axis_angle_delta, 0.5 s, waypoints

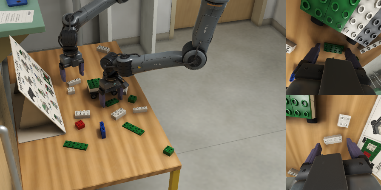R 551 -109 46, 0 0 -100, 95 30 0, 85. L 410 89 17, 0 0 -100, -95 -32 0, 84. Base. Camera 751 1492 1183, -26 -74 -62, -95 31 3

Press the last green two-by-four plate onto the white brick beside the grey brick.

left position: 0.0 0.0 -0.3; rotation: -0.57 -0.04 -0.82 0.3; gripper: 5.0
base: 0.0 0.0 0.0
